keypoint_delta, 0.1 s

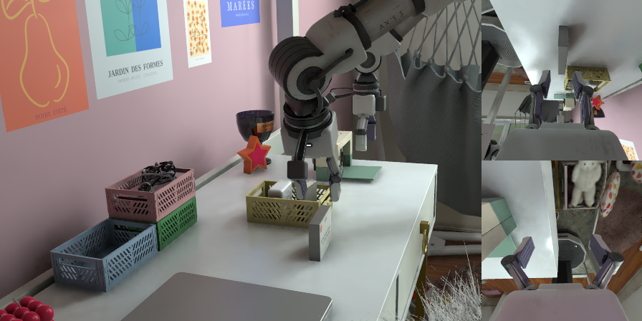R 298 358 1372, 0 100 0, 41 0 91, 96. L 105 282 826, 15 91 40, -94 0 35, 41. Camera 1151, -1 27 96, 100 5 0

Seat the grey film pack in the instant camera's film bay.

R500500500500500501500500501 L500507499500501499500500499
